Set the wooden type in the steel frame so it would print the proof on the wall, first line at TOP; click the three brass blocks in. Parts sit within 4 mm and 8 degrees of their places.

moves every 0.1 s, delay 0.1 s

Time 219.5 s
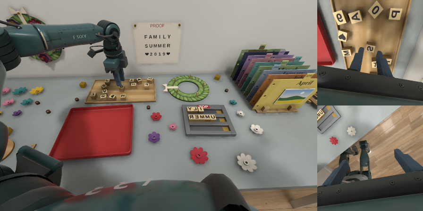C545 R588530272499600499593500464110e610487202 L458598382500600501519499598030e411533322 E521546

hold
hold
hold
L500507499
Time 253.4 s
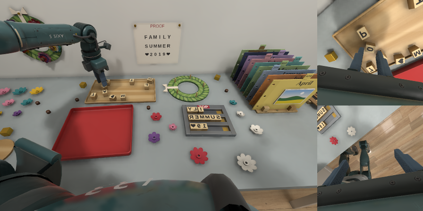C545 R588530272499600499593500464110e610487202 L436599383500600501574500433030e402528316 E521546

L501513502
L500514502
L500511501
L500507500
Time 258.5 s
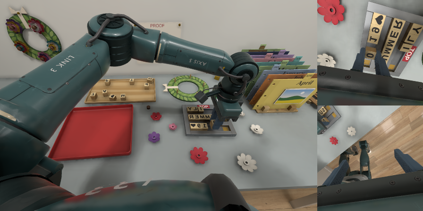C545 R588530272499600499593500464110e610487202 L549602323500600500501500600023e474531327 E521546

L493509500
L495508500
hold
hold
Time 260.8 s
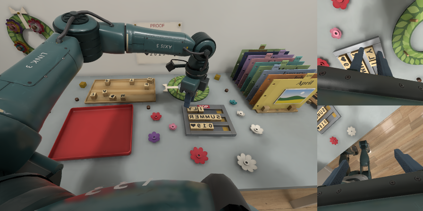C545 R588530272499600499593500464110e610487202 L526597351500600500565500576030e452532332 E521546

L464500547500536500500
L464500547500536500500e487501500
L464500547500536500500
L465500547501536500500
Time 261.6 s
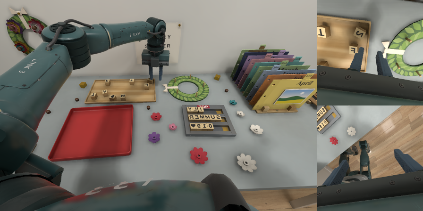C545 R588530272499600499593500464110e610487202 L494598393500600501598500480030e450538332 E521546

L491504513501511500500
L497502505
hold
hold
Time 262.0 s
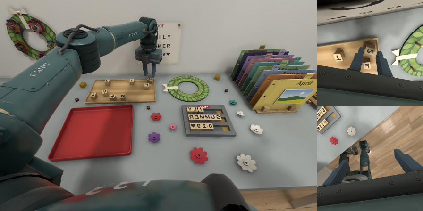C545 R588530272499600499593500464110e610487202 L490599398501600501594500466030e452539332 E521546

L501500500
L501501500
L501507499500501500500
L500513498
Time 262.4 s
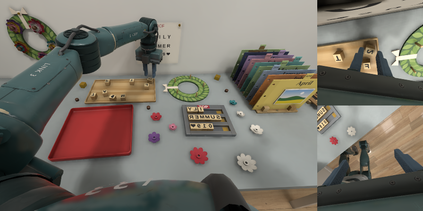C545 R588530272499600499593500464110e610487202 L491600398500600501594500466030e452540332 E521546

L499513499
L500510500
L501507500
L500504499500500500487
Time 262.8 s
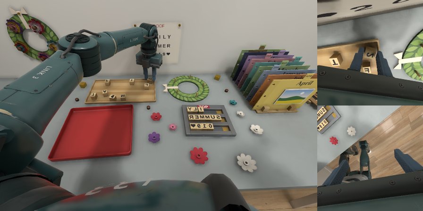C545 R588530272499600499593500464110e610487202 L491605398500600501594500465030e452542332 E521546

L500502500
hold
hold
hold
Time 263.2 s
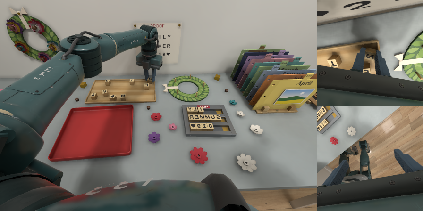C545 R588530272499600499593500464110e610487202 L491606398500600501594500465023e453543332 E521546

L500500500500500500493
L500500500500500500504
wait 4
L500494500
L500487499
L502479498499501500500
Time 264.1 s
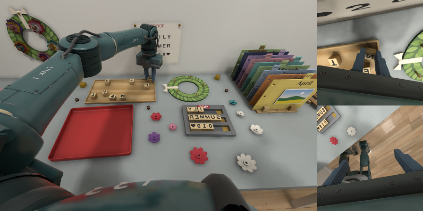C545 R588530272499600499593500464110e610487202 L491603397500600501594500465023e452541332 E521546

L505476495499503500500
L515483484500508500500
L525493471500513500500
L534498461500518500500
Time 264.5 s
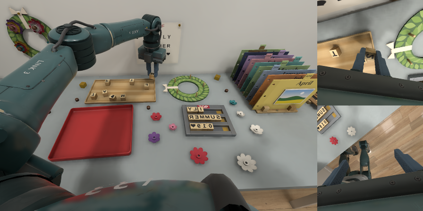C545 R588530272499600499593500464110e611487202 L497596390500600501589500454023e448537332 E521546

L540499454500522500500
L542500452499524500500
L543500451499524500500
L543500451499523500500e516496499
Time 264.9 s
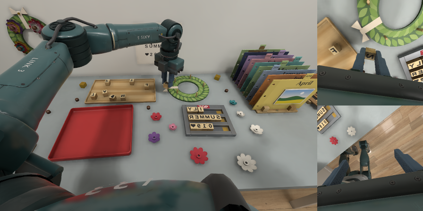C545 R588530272499600499593500464110e610487202 L515596369500600501567501426023e449535332 E521546

L543500451499523500500e521495498
L543500452499523500500e525497497
L543500452500523499500
L543500452500523499500
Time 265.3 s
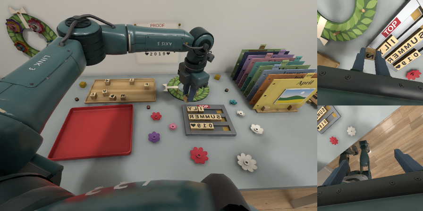C545 R588530272499600499593500464110e610486202 L534595347501600501537500407023e460533331 E521546

L541501454500523500500
L534502462500519500500
L524502473499513500500e520519495
L512501486e510528497
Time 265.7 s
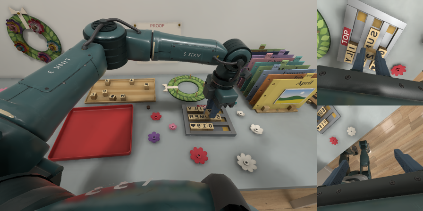C545 R588531272499600499593500464110e610487202 L549597330500600500509500400023e473538328 E521546

L503501497500501500500e503517499
Le500505500
L500500500
hold
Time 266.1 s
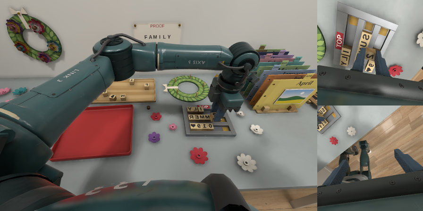C545 R588530272499600499593500464110e610487202 L550596329500600500508500400023e474542328 E521546

hold
L498500501 B500500499
L496500502 B500500497
L494500503500499500500 B500499494
L492500503500498500500 B500498491
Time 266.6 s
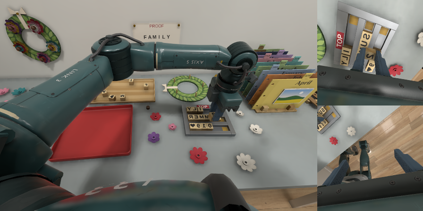C546 R588530272499600499593500464110e611487202 L549597330501600500509500400023e473542328 E521546

L490500504500497500500 B500498488
L488500505500497500500 B499498486
L486500506500497500500 B499498484
L484500507500497500500 B500497483
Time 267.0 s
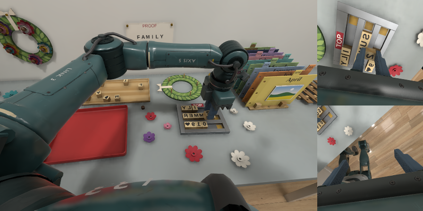C545 R588530272499600499593500464110e610487202 L543597332501600500513500401023e467542330 E521546

L482500508500496500500 B500497481
L481500507500496500500 B500497480
L480500506500496500500 B500497479
L480500507500495500500 B500497478
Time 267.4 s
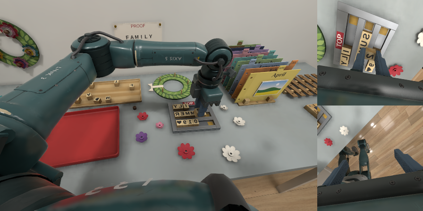C545 R588530272499600499593500464110e611487202 L535597335501600501519500402023e459542332 E521546

L479500507500495501500 B499497477
L479500506500496501500 B499496477
L479500506500496500500 B500496478
L480500506500495500500 B500497478
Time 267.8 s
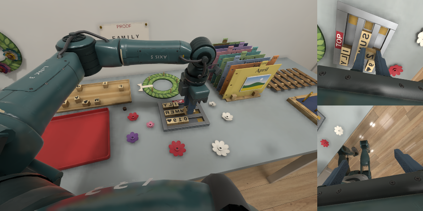C545 R588530272499600499593500464110e610487202 L526597338501600501526501403023e450542332 E521546

L480500505499496500500 B500497479
L481499504500496500500 B500497480
L483500504500496500500 B500497482
L485500504500497500500 B500497484
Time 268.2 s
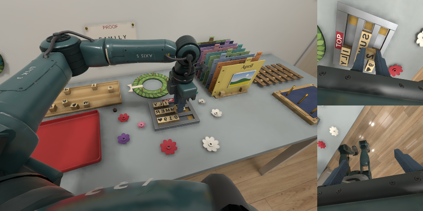C545 R588530272499600499593500464110e610487202 L517597340501600501532500405023e441542332 E521546

L486500502500497500500 B500498486
L488500502 B499498488
L490500502500498500500 B499499490
L493500501 B500499492
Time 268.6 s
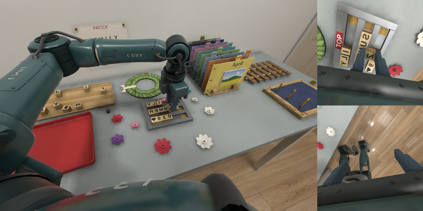C545 R588530272499600499593500464110e610487202 L512597341501600501536500407023e436542331 E521546

L496500501 B500499495
hold
hold
hold
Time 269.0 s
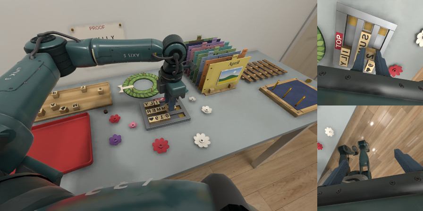C545 R588530272499600499593500464110e610487202 L511596342501600501536500407023e435542331 E521546

L500500500
hold
hold
L511503493500505500500
L521507488500509500500
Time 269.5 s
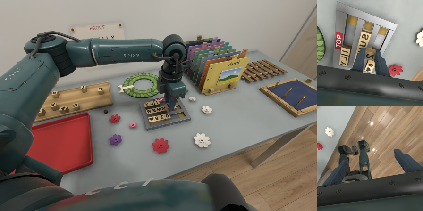C545 R588530272500600499593500464110e611487202 L513597340501600501533500406023e437542331 E521546

L516510491501507500500
L504511497
L498510499
L497508499
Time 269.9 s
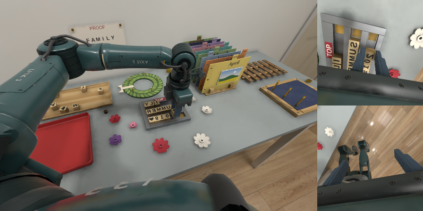C545 R588530272500600499593500464110e611487202 L516601338501600501527501404023e440544332 E521546

L497506499
L496505499
L495506499
L496507498
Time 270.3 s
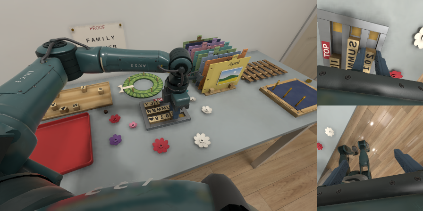C545 R588530272499600499593500464110e610487202 L515604338501600501528501404023e438546331 E521546

L498504499
L499501500
hold
hold
L499501500500500500510
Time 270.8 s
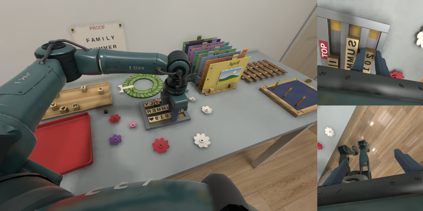C545 R588530272499600499593500464110e610487202 L514605337501600501528501404023e438546331 E521546

L499501500500500500507
L500500500
hold
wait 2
L500492500
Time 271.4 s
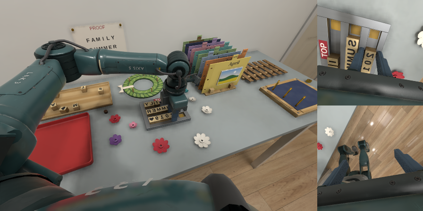C545 R588530272499600499593500464110e610487202 L514605337501600501528501404030e438546331 E521546

L499485500
L496482500500498500500
L488483501499496500500
L472489502499490500500
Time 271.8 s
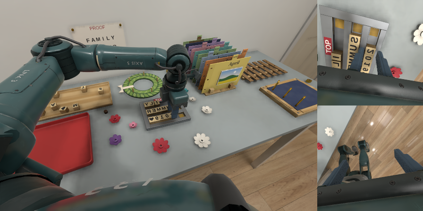C545 R588530272499600499593500464110e610487202 L513599337501600501530501404030e435543331 E521546

L456497503500484500500
L446500504500481500500
L441500504500480500500
L439500504500479501500
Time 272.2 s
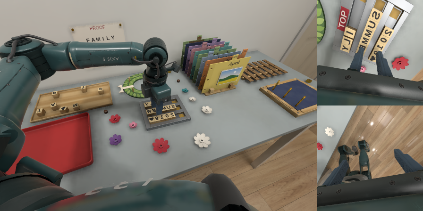C545 R588530272499600499593500464110e610487202 L492597339502600501552500415030e413543324 E521546

L439501505499478501500
L439500505499478500500
L440500504500479500500
L440500504500479501500
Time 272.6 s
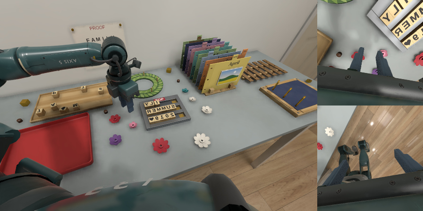C545 R588530272499600499593500464110e610487202 L465597342501600501577500437030e392542309 E521546

L439500505500479501500
L439500505500478500500
L439500505500478500500
L440501504500479501500
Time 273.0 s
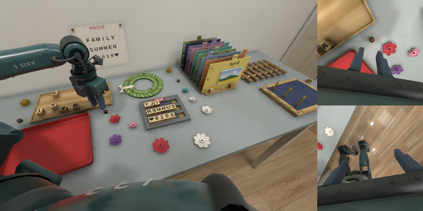C545 R588530272499600499593500464110e610487202 L438597344501600502594500466030e379540291 E521546

L441501504500479501500
L444503505500480500500
L451505504500483500500
L467505502500489501500e496501489
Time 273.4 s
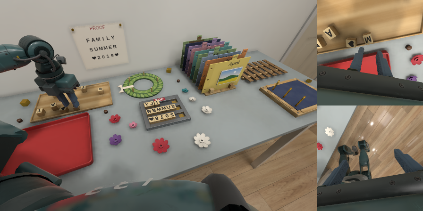C545 R588530272499600499593500464110e610487202 L412598346501600501600499496030e374538278 E521546

L483504501500494501500e497503495
L494502501
hold
hold
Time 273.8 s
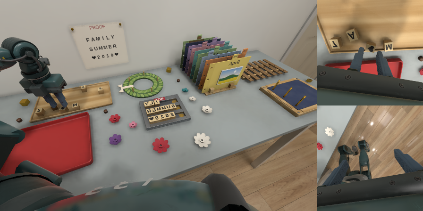C545 R588530272499600499593500464110e610486202 L405599347500600501600500505030e373538277 E521546

L500507502500500500500
L500513503
L500514502
L500511501
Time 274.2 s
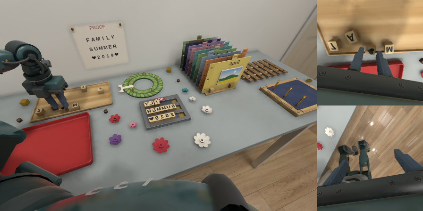C545 R588530272499600499593500464110e610486202 L405603347500600501600500505030e374539278 E521546

L500507500
L500504500500500500487
hold
hold
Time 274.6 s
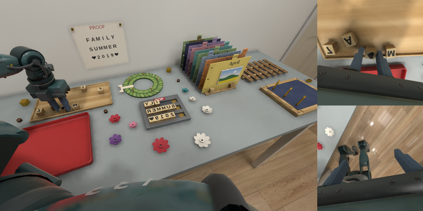C545 R588530272499600499593500464110e610486202 L405606347500600501600500505024e374539279 E521546

hold
hold
L500500500500500500493
L500500500500500500504
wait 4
L500494500
L501487500
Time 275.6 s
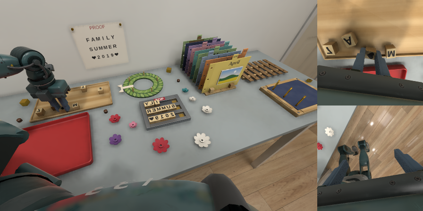C545 R588530272499600499593500464110e610486202 L405605347500600501600500505023e374539278 E521546

L503480500500499500500
L507476500500496500500
L522482499500490500500
L540493497499483500500
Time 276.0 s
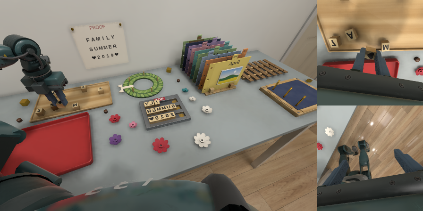C545 R588530272499600499593500464110e610486202 L410596347500600501599500512023e374538279 E521546

L554499497499476500500
L563500497500472500500
L567500496501470500500e518502537
L567500496501469499500e523500541
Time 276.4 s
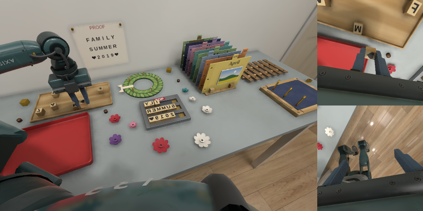C546 R588530272500600499593500464110e610487202 L436596345499600501586500550023e381541294 E521546

L566500496500469499500e528501542
L566500496500469499500e537503544
L567500496500469499500e542501543
L567500496500469499500e546501540
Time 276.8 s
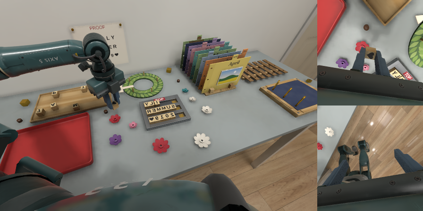C545 R588530272499600499593500464110e610487202 L466596343500600501554499584023e396541313 E521546

L567500496500469500500
L567500497501469500500
L567500496501470499500
L566500496501470499500
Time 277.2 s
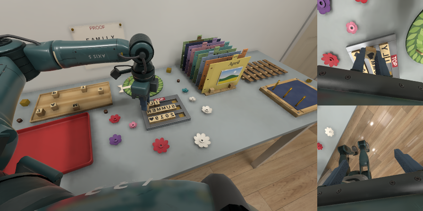C545 R588530272500600499593500464110e610487202 L496596341500600501511499599023e421542328 E521546

L562502497500472499500
L554504497500475499500
L537504498501483499500
L519502499501491499500
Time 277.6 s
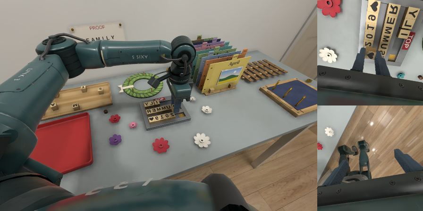C545 R588530272499600499593500464110e610487202 L519597339500600501475499597023e443543332 E521546

L507501500
hold
hold
hold
L499508500
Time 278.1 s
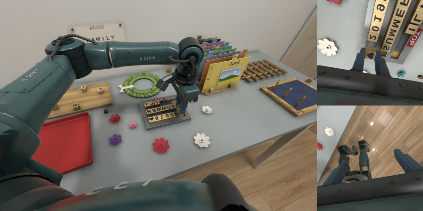C545 R588530272499600499593500464110e610487202 L521597339501600501472499596023e445544332 E521546

L498516499500500501500
L495515499
L493511498
L494509498
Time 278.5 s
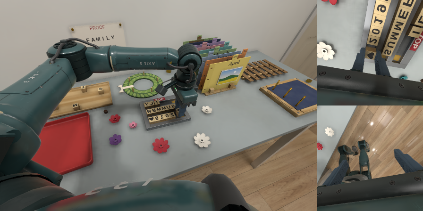C545 R588530272499600499593500464110e610487202 L520603339500600501472499596023e443547332 E521546

L495507499
L497504499
hold
hold
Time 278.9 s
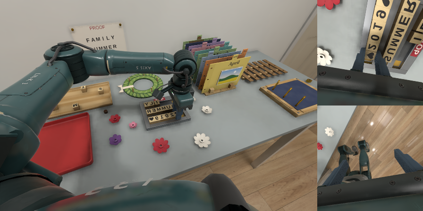C545 R588530272499600499593500464110e610487202 L518605338501600501472499596023e442547332 E521546

L499501500500500500510
L499501500500500500507
hold
hold
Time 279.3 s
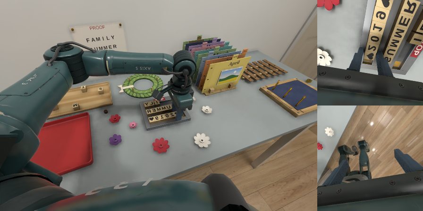C545 R588530272499600499593500464110e610487202 L518606338501600501472499596030e442548332 E521546

hold
hold
L500492500
L499484500500499500500
L496481501500496500500
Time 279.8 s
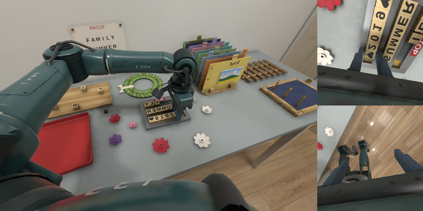C545 R588530272499600499593500464110e610487202 L518602338501600501472499596030e442546332 E521546

L489482501500490500500
L473489503500476500500e474492497
L459496505500462500500e460496493
L449500506500453500500e454499489
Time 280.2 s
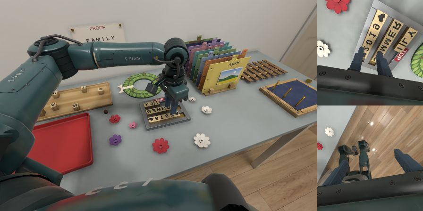C545 R588531272499600499593500464110e611487202 L507598340501600501440499580030e431544330 E521546

L445501507500449500500e449500484
L443499507500447500500e451500480
L443499506500447500500e452498476
L443501506500447500500e456498473
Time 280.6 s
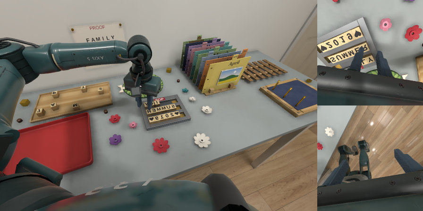C545 R588530272499600499593500464110e610487202 L482597343501600501401500513030e408543321 E521546

L443501507500447500500e458497470
L443500507500447500500
L443500506500447500500
L443500507500447501500
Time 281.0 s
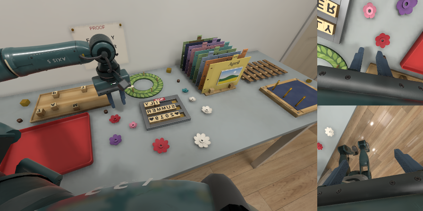C545 R588530272499600499593500464110e610487202 L456597346501600502423502436030e390542307 E521546

L443500507500447501500
L443500507500447500500
L444501507500448500500
L448504507500451500500
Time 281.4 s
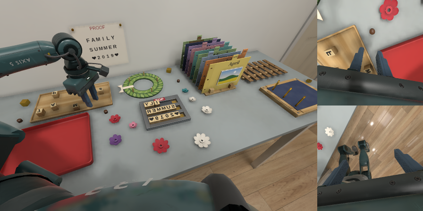C545 R588530272499600499593500464110e610487202 L430598350500600501494501400030e380540292 E521546

L454506506500457500500
L469506503500471500500
L484504502500485501500
L494502501
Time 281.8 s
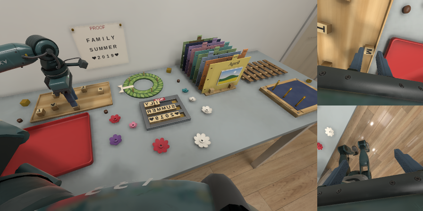C545 R588530272499600499593500464110e610487202 L416600352500600501540501408030e377540286 E521546

hold
L500500500500500500500
hold
L500501500
L501507500
L501513499
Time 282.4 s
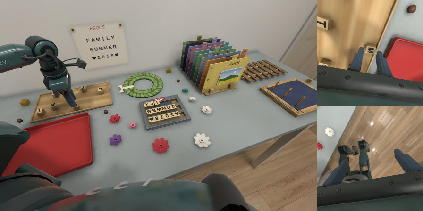C545 R588530272499600499593500464110e610487202 L416601352500600501540501409030e377540286 E521546

L501513499501500499500
L500510499
L499507500
L500504501500500500487
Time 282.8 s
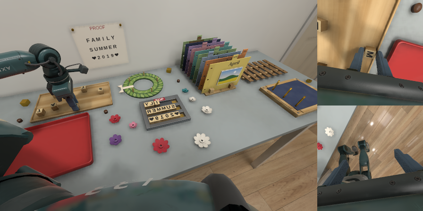C545 R588530272499600499593500464110e610487202 L416606351501600502541501409030e377540286 E521546

hold
hold
hold
hold
L500500500500500500493
L500500500500500500504
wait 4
L500494500
